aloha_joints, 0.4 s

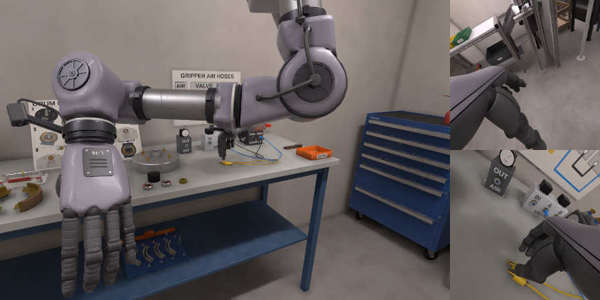R joints -36 5 85 -43 -50 107, 148 -393 900, -1 1 -100, 25 -97 -1, 23, tips 15 28 125, 22 66 126, 5 66 125, -11 40 66, -27 38 60. L joints -16 16 105 -13 -102 131, 285 451 1049, 21 0 -98, 58 -80 13, 96, tips 15 12 123, 26 -105 124, 5 -106 125, -16 -106 122, -40 -102 103. Torso joints 759. Base. Camera 79 724 1281, 5 -95 -30, -100 -6 3
[-0.272, 0.281, 1.838, -0.225, -1.776, 2.291, 1.00, 0.015, 0.012, 0.123, 0.026, -0.105, 0.124, 0.005, -0.106, 0.125, -0.016, -0.106, 0.122, -0.040, -0.102, 0.103, -0.623, 0.080, 1.483, -0.757, -0.880, 1.874, 0.24, 0.015, 0.028, 0.125, 0.022, 0.066, 0.126, 0.005, 0.066, 0.125, -0.011, 0.040, 0.066, -0.027, 0.038, 0.060, 0.759, 0.000, 0.000, 0.000]

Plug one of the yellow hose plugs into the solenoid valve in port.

[-0.272, 0.280, 1.838, -0.225, -1.776, 2.290, 1.00, 0.015, 0.012, 0.123, 0.026, -0.105, 0.124, 0.005, -0.106, 0.125, -0.016, -0.106, 0.122, -0.040, -0.102, 0.103, -0.540, 0.068, 1.368, -0.779, -0.859, 1.908, 0.24, 0.015, 0.028, 0.124, 0.022, 0.066, 0.126, 0.005, 0.066, 0.125, -0.011, 0.040, 0.066, -0.027, 0.038, 0.059, 0.759, 0.000, 0.000, 0.000]
